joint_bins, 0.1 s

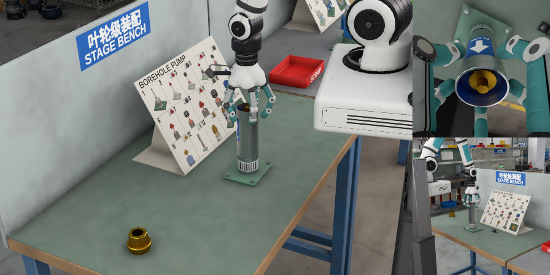R joints 17 25 138 0 17 116, 387 -97 193, 0 0 -100, -68 -73 0, 70, tips 0 -43 146, 40 -13 146, 25 35 146, -26 35 146, -40 -13 146. Torso joints 867. Base. Camera 14 1334 951, 28 -82 -49, -95 -30 -5

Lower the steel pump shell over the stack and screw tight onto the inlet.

128 128 129 126 127 89 114 128 128 128 128 128 128 128 128 128 128 128 128 128 128 128 128 128 128 128
